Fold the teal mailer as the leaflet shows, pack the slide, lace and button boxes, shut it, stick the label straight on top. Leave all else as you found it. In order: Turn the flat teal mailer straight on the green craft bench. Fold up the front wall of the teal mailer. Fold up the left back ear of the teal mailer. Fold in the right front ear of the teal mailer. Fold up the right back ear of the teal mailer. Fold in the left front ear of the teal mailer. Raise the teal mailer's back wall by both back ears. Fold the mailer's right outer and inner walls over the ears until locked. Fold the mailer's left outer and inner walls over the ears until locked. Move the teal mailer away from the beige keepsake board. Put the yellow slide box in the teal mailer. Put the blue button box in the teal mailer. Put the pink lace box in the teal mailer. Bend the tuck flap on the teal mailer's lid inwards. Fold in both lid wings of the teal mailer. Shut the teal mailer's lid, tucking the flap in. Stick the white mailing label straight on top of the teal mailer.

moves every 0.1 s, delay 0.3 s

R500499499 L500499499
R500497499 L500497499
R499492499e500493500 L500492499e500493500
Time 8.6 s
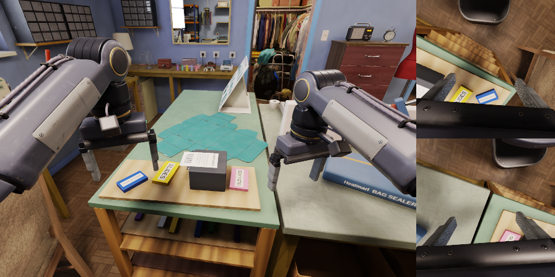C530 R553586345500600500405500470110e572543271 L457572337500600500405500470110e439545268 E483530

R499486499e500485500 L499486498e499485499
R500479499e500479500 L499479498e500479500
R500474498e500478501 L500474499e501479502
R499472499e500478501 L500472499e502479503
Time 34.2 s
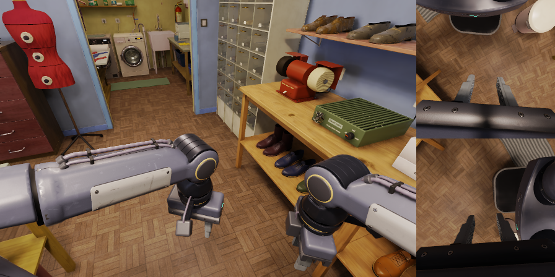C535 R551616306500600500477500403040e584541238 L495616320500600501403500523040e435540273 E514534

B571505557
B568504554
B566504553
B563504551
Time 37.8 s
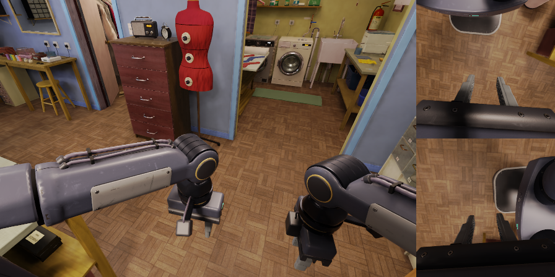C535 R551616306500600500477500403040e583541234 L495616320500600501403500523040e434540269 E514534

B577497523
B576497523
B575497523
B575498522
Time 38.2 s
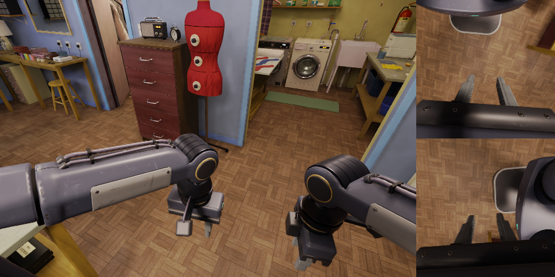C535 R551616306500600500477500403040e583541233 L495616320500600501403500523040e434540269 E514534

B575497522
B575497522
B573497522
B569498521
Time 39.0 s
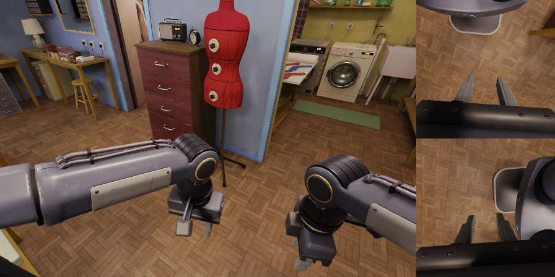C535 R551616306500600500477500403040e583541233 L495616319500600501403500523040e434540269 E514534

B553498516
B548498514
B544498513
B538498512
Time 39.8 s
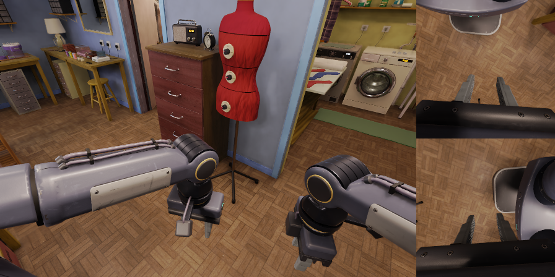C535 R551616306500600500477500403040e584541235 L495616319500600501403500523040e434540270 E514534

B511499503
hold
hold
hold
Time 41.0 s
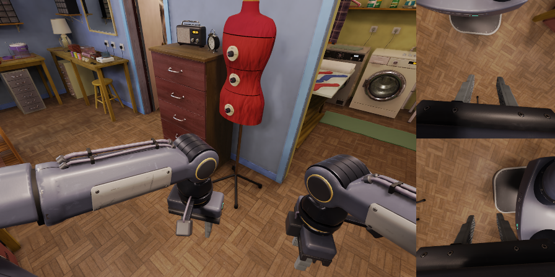C535 R551616306500600500477500403040e584541238 L495616320500600501403500523040e435540273 E514534

B532499522
B538499526
B543499530
B547499533
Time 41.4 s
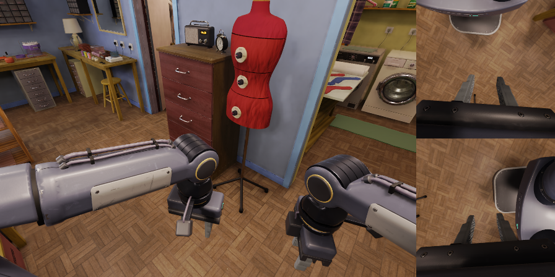C535 R551616306500600500477500403040e584541236 L495616320500600501403500523040e435540271 E514534

B551499535
B555499539
B560499542
B564499544
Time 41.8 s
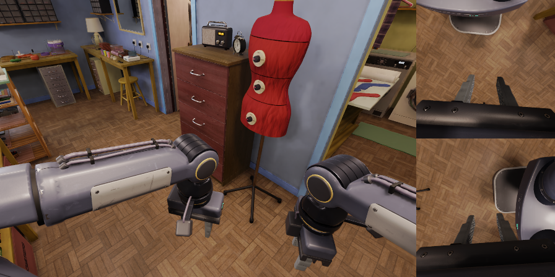C535 R551616306500600500477500403040e584541234 L495616320500600501403500523040e434540271 E514534

B566499545
B569500548
B572500551
B574500552
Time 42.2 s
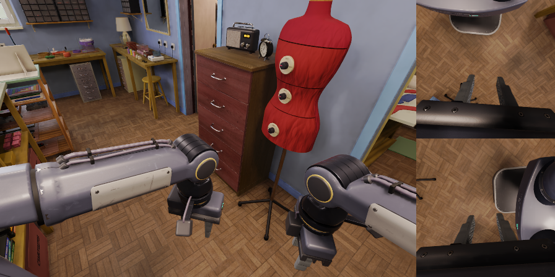C535 R551616306500600500477500403040e583541233 L495616320500600501403500523040e434540270 E514534

B574499552
B574499552
B577500554
B575500552
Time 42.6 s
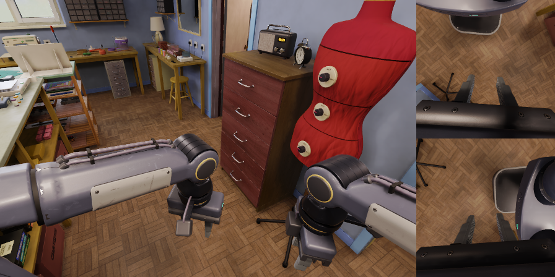C535 R551616306500600500477500403040e583541232 L495616319500600501403500523040e434540269 E514534

B577500554
B574500552
B575500552
B574499551
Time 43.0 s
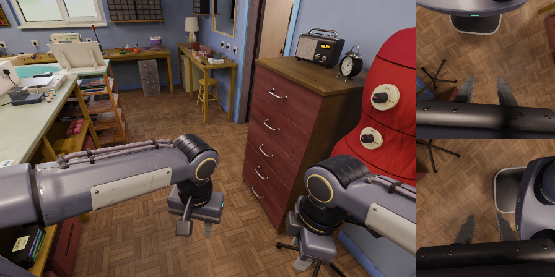C535 R551616306500600500477500403040e583541232 L495616319500600501403500523040e434540269 E514534

B569499549
B568499548
B565500546
B562500543
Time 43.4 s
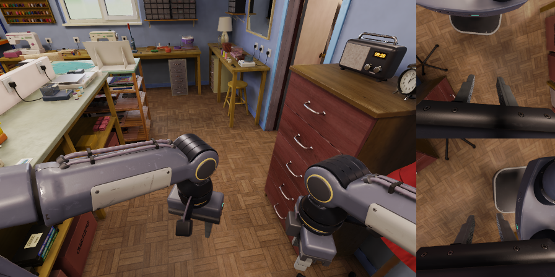C535 R551616306500600500477500403040e583541232 L495616319500600501403500523040e434540269 E514534

B557499540
B555499538
B550499535
B546499532
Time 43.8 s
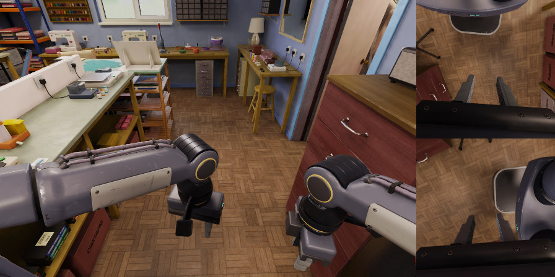C535 R551616306500600500477500403040e583541233 L495616319500600501403500523040e434540270 E514534

B540499528
B536499525
B530499521
B524499517
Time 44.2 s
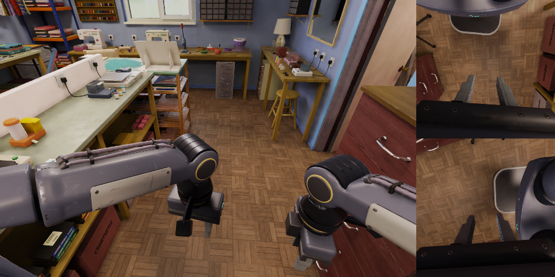C535 R551616306500600500477500403040e584541234 L495616319500600501403500523040e434540270 E514534

B519499513
B514499510
B508500506
hold
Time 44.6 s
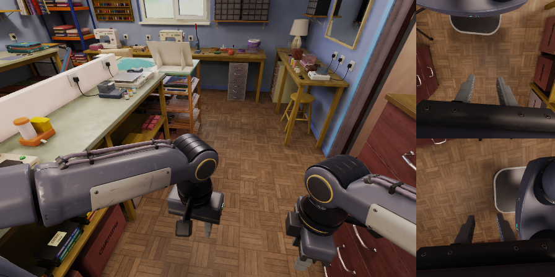C535 R551616306500600500477500403040e584541237 L495616319500600501403500523040e434540271 E514534

R499499498 B503500500
B506500500
B510500500
B514500500
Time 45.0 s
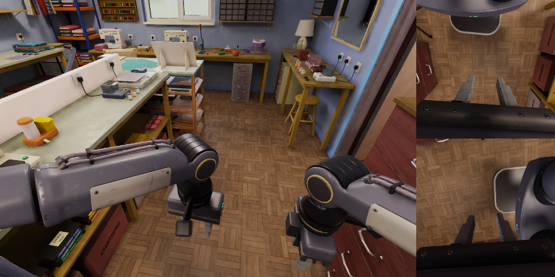C535 R551616306500600500477500403040e584541237 L495616319500600501403500523040e435540272 E514534

B518499501
B522499501
B526499501
B529500501
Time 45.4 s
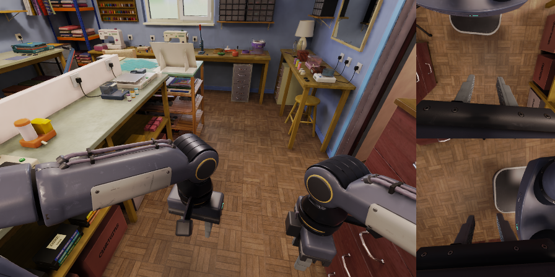C535 R551616306500600500477500403040e584541237 L495616320500600501403500523040e435540272 E514534

B533500501
B536500501
B540499501
B543499502
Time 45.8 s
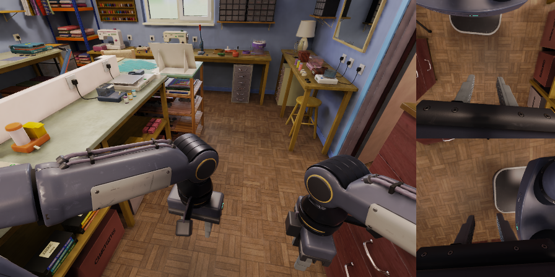C535 R551616306500600500477500403040e584541236 L495616320500600501403500523040e434540271 E514534

B546499502
B549500502
B553500502
B555499502
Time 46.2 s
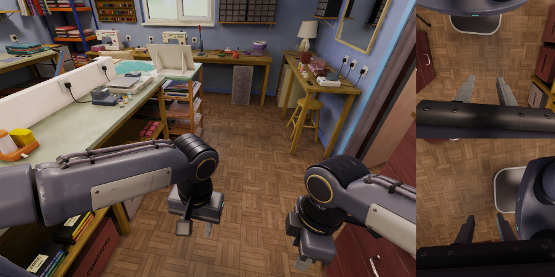C535 R551616306500600500477500403040e584541235 L495616320500600501403500523040e434540270 E514534

B558499502
B560499502
B562499502
B564499502
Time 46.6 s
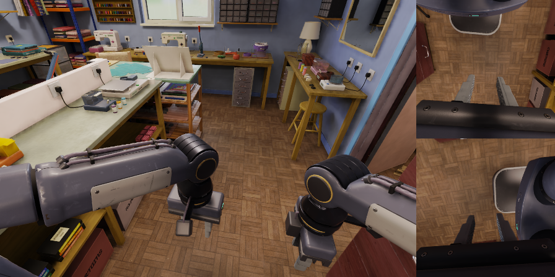C535 R551616306500600500477500403040e584541235 L495616320500600501403500523040e434540269 E514534

B566499502
B568499503
B571499503
B572499503
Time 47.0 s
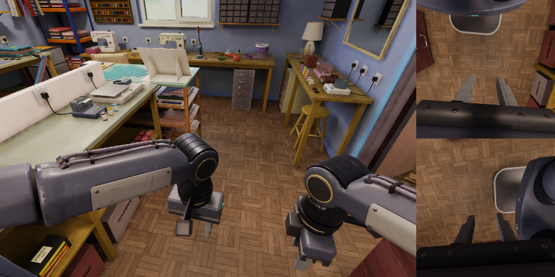C535 R551616306500600500477500403040e583541234 L495616319500600501403500523040e434540269 E514534

B573499502
B576499503
B577499503
B578499503
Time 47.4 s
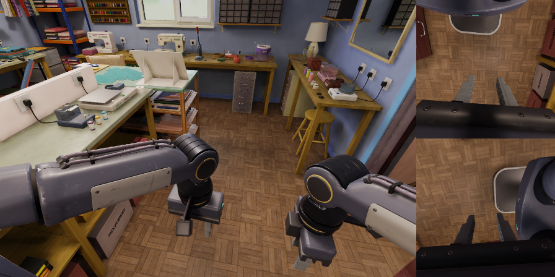C535 R551616306500600500477500403040e583541234 L495616320500600501403500523040e434540269 E514534

B579499502
B578499503
B577499503
B579499503
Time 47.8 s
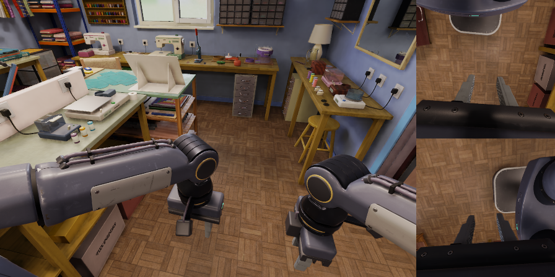C535 R551616306500600500477500403040e583541233 L495616320500600501403500523040e434540268 E514534

B579499503
B579499503
B577499503
B577499502
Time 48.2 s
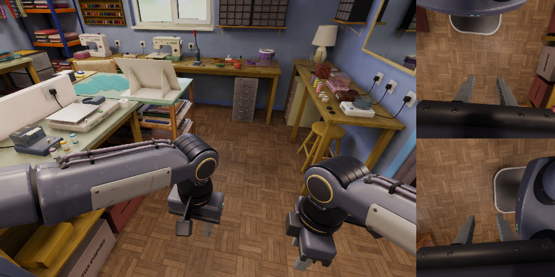C535 R551616306500600500477500403040e583541233 L495616320500600501403500523040e434540268 E514534

B575499502
B576499503
B574499503
B572499503
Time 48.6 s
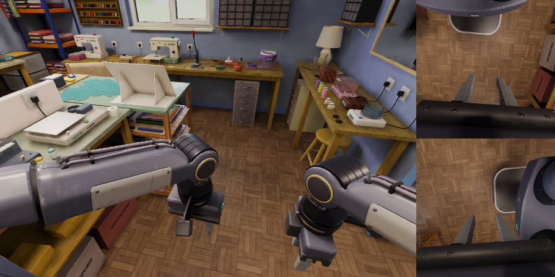C535 R551616306500600500477500403040e584541237 L495616319500600501403500523040e435540272 E514534

B569499502
B569499502
B567499502
B565499503
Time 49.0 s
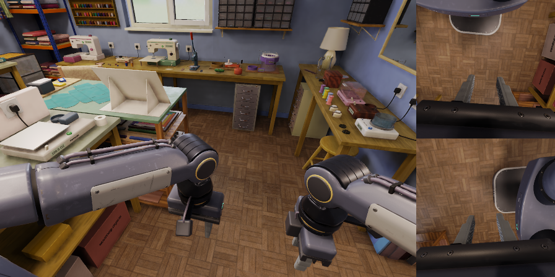C535 R551616306500600500477500403040e583541234 L495616319500600501403500523040e434540269 E514534

B562499503
B559499502
B558499502
B555500502
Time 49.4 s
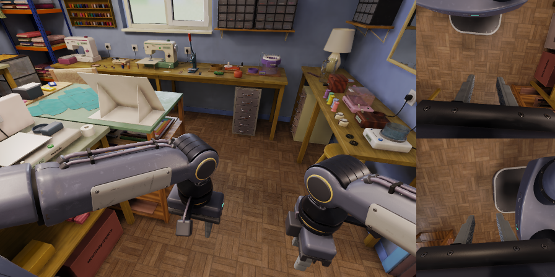C535 R551616306500600500477500403040e583541234 L495616319500600500403500523040e434540269 E514534

B551500502
L499499498 B548499502
B546499502
B543499501
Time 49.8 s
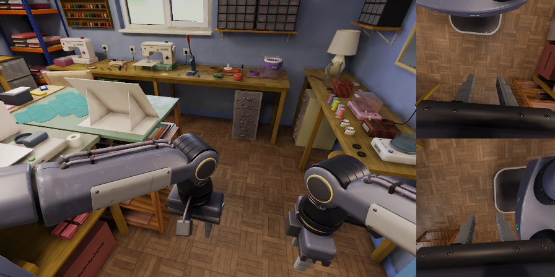C535 R550616306500600500477500403040e583541234 L495616319500600501403500523040e434540269 E514534

B539500501
B536500501
B532500501
B529499501
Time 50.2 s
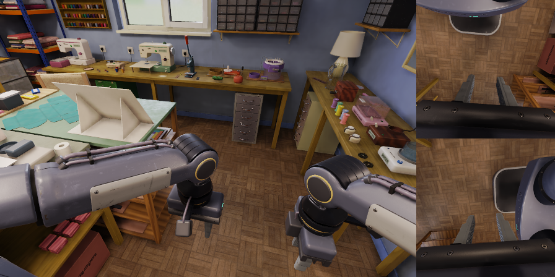C535 R551616306500600500477500403040e584541235 L495616319500600501403500523040e434540270 E514534

B525499501
B521500501
B517500501
B514500501
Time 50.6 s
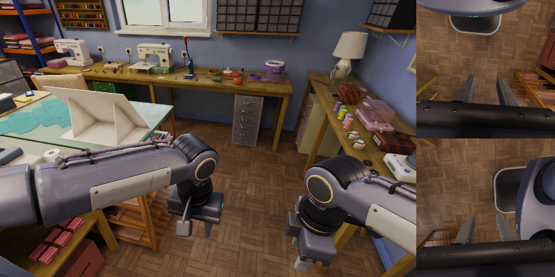C535 R551616306500600500477500403040e584541236 L495616319500600501403500523040e434540270 E514534

B510500500
B506500500
hold
B504498503
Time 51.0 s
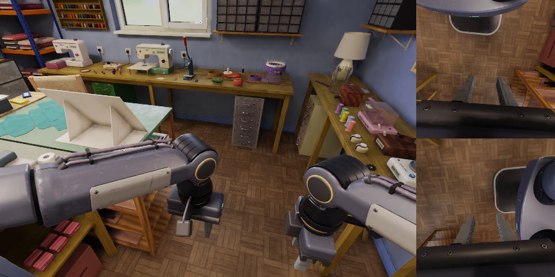C535 R551616306500600500477500403040e584541237 L495616319500600501403500523040e434540271 E514534

B510496507
B518493512
B525491516
B531489521
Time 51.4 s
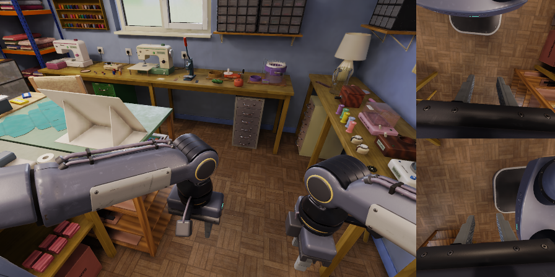C535 R551616306500600500477500403040e584541237 L495616320500600501403500523040e435540272 E514534

B537488525
B543485530
B549483533
B554482537
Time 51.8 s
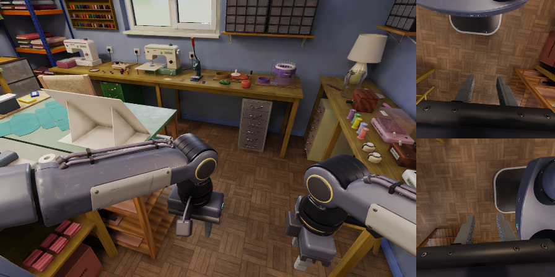C535 R551616306500600500477500403040e583541235 L495616320500600501403500523040e434540271 E514534

B558481539
B561480541
B565478544
B568477546
